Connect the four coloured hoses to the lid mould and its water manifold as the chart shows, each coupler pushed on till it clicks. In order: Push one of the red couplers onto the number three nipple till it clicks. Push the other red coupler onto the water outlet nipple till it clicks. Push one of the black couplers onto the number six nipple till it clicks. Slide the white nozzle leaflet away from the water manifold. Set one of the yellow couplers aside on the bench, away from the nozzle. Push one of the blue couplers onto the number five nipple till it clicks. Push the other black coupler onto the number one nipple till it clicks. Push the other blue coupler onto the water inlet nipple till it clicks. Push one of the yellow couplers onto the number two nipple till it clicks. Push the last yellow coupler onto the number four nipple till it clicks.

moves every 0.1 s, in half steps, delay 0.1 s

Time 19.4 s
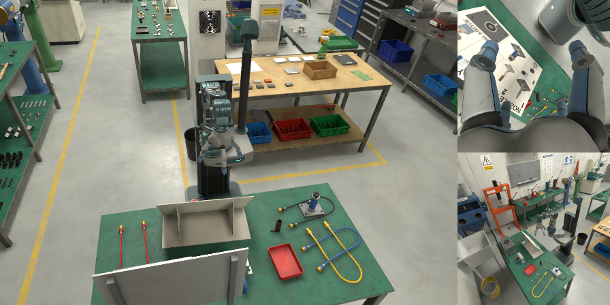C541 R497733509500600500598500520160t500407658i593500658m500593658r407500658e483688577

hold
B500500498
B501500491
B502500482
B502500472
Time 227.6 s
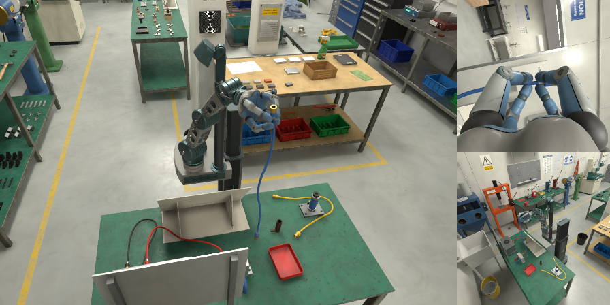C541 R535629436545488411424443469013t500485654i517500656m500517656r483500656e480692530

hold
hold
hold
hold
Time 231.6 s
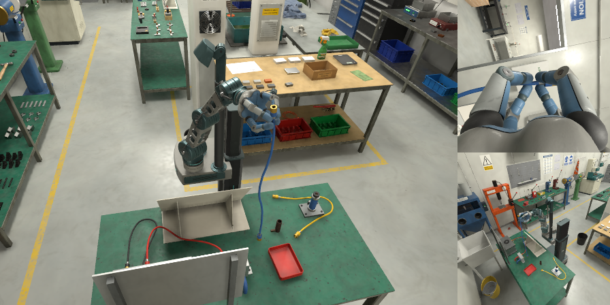C541 R535629436545488411424443469013t500485654i517500656m500517656r483500656e480692530

hold
hold
hold
hold
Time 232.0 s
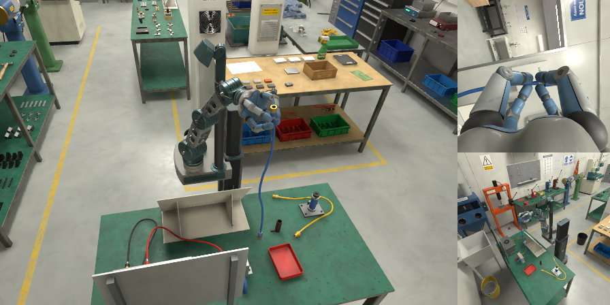C541 R535629436545488411424443469013t500485654i517500656m500517656r483500656e480692530

hold
hold
hold
hold
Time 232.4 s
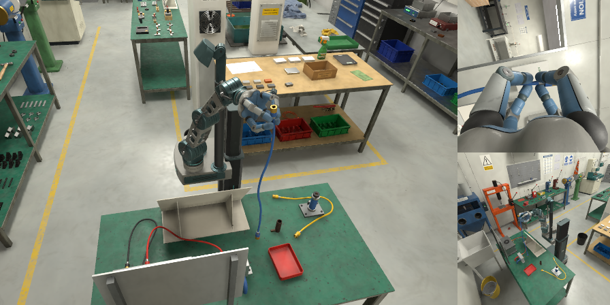C541 R535629436545488411424443469013t500485654i517500656m500517656r483500656e480692530

hold
hold
hold
hold
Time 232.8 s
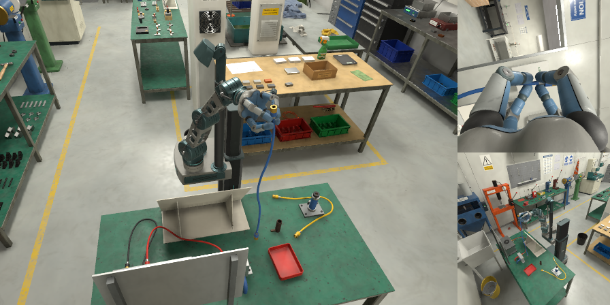C541 R535629436545488411424443469013t500485654i517500656m500517656r483500656e480692530

hold
hold
hold
hold
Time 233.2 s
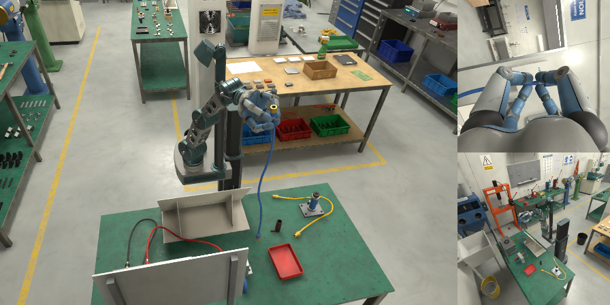C541 R535629436545488411424443469013t500485654i517500656m500518656r483500656e480692530

hold
hold
hold
hold
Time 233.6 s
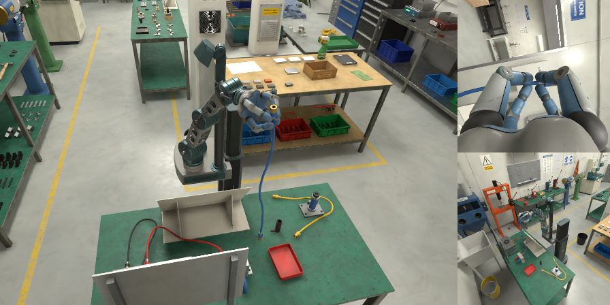C541 R535629436545488411424443469013t500485654i517500656m500518656r483500656e480692530

hold
hold
hold
hold
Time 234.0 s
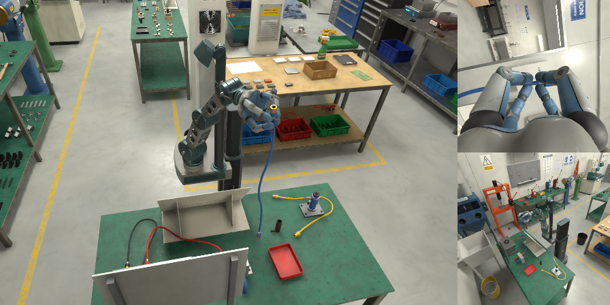C541 R535629436545488411424443469013t500485654i517500656m500518656r483500656e480692530

hold
hold
hold
hold
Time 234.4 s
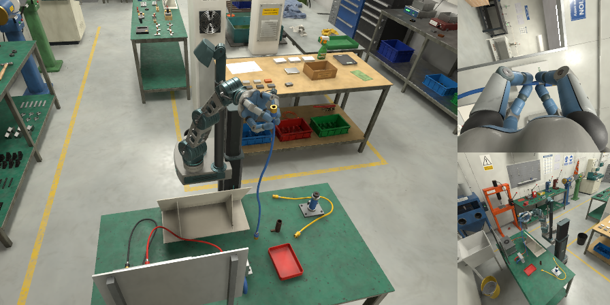C541 R535629436545488411424443469013t500485654i517500656m500518656r483500656e480692530

hold
hold
hold
hold
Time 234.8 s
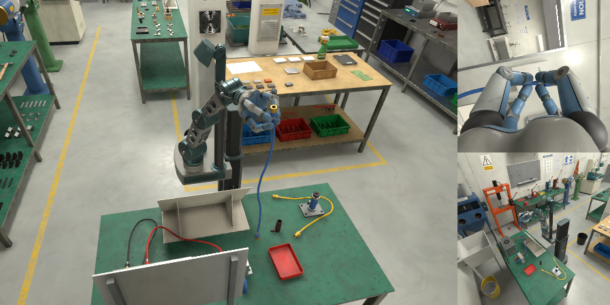C541 R535629436545488411424443469013t500485654i517500656m500518656r483500656e480692530

hold
hold
hold
hold
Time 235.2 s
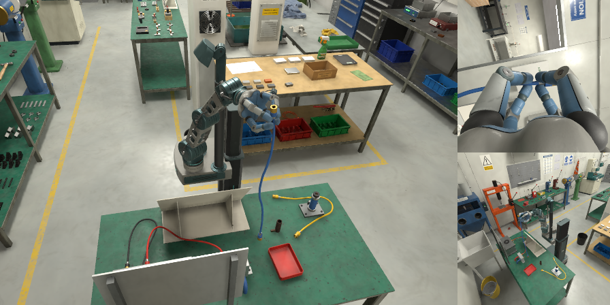C541 R535629436545488411424443469013t500485654i517500656m500518656r483500656e480692530

hold
hold
hold
hold
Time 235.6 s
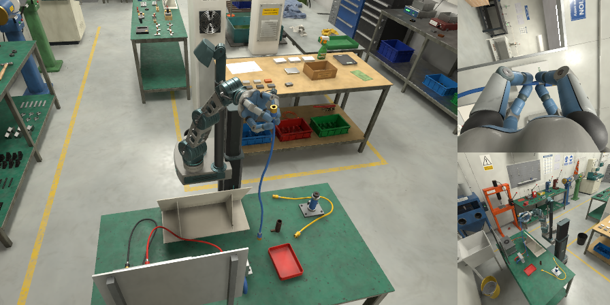C541 R535629436545488411424443469013t500485654i517500656m500518656r483500656e480692530

hold
hold
hold
hold
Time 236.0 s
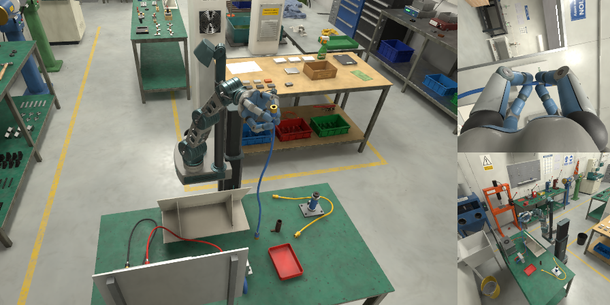C541 R535629436545488411424443469013t500485654i517500656m500518656r483500656e480692530

hold
hold
hold
hold
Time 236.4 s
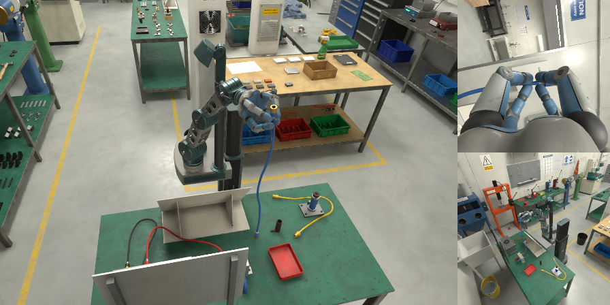C541 R535629436545488411424443469013t500485654i517500656m500518656r483500656e480692530

hold
hold
hold
hold
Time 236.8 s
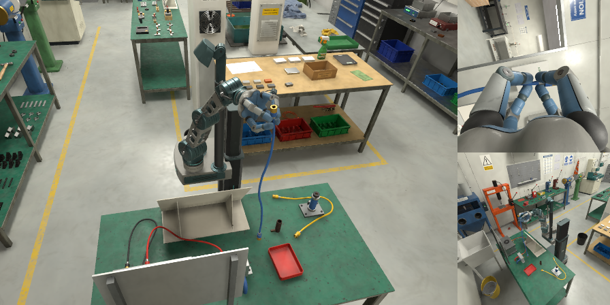C541 R535629436545488411424443469013t500485654i517500656m500518656r483500656e480692530

hold
hold
R501510504502500501500
R503524505504498501500
